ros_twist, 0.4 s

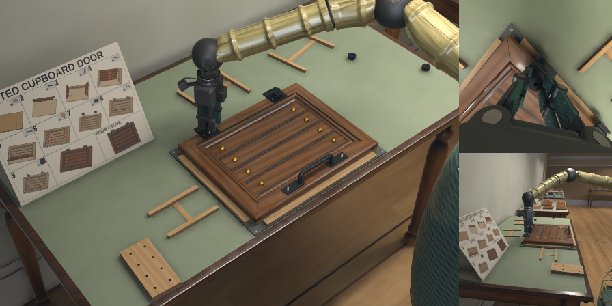R 867 128 81, 0 0 -100, 50 -87 0, 24. Base. Camera -282 962 1361, 56 -44 -70, -61 -79 1

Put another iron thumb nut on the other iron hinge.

twist: {linear: {x: 0.000, y: 0.000, z: -0.017}, angular: {x: 0.00, y: 0.00, z: 0.00}}
gripper: {position: 0.014}
cmd_vel: {linear: {x: 0.000, y: 0.000}, angular: {z: 0.000}}
